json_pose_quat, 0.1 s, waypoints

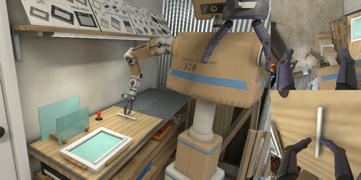R 24 -585 53, 39 10 -91, -88 -23 -41, 24, tips 0 -20 146, 0 20 146. L 394 210 564, 0 0 -100, 0 -100 0, 126, tips 0 75 146, 0 -74 147. Base. Camera 879 355 607, -68 -68 -28, -72 70 4
{"right": {"position": [0.024, -0.585, 0.053], "rotation": [0.163, -0.774, 0.598, -0.129], "gripper": 0.024, "thumb": [0.000, -0.020, 0.146], "index": [0.000, 0.020, 0.146]}, "left": {"position": [0.394, 0.210, 0.564], "rotation": [0.000, -1.000, 0.000, 0.001], "gripper": 0.126, "thumb": [0.000, 0.075, 0.146], "index": [0.000, -0.074, 0.147]}, "base": [0.000, 0.000, 0.000]}

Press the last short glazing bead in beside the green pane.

{"right": {"position": [0.023, -0.585, 0.037], "rotation": [0.161, -0.775, 0.597, -0.128], "gripper": 0.023, "thumb": [0.000, -0.021, 0.146]}}
